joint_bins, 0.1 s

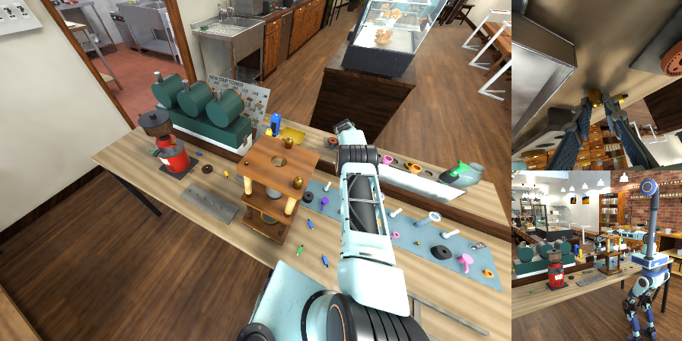R joints -16 83 -14 35 -30 39 74, 854 28 29, 54 -40 -74, 60 80 1, 21. Torso joints 384. Base. Head 30 52. Camera -14 172 713, 54 31 -79, 49 -87 0

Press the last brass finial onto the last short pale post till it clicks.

128 125 128 130 128 128 127 23 128 128 128 128 128 128
